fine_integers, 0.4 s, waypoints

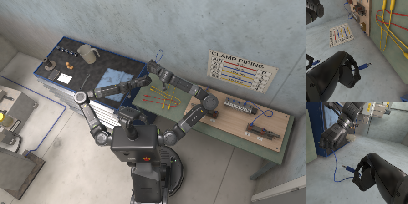R 504 -138 393, 87 -9 -49, 12 99 3, 0, tips 18 38 107, 19 52 109, 7 43 68, -10 41 61, -21 40 55. L 537 -49 200, 88 -29 -38, 30 95 -2, 0, tips 17 -42 107, 19 -55 108, 6 -45 63, -10 -43 56, -22 -42 51. Base. Camera -414 -349 1594, 46 16 -87, 3 -99 -16
50363,-13809,39324,1433,20789,-418,0,1841,3832,10686,1886,5178,10922,671,4348,6787,-978,4146,6066,-2114,3984,5483,53686,-4927,19996,2872,19474,-2221,0,1715,-4161,10675,1868,-5480,10810,618,-4471,6265,-1045,-4265,5594,-2191,-4153,5087,0,0,0

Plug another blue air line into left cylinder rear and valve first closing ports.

46443,-12807,35127,316,19926,247,19,1835,4339,10391,1993,4563,10504,666,4358,6833,-982,4126,6103,-2097,3994,5596,48773,3072,24883,2278,19354,-2505,0,2116,-6338,9078,2366,-3540,9368,616,-4453,6334,-1066,-4297,5571,-2150,-4151,5087,-5,-1,1
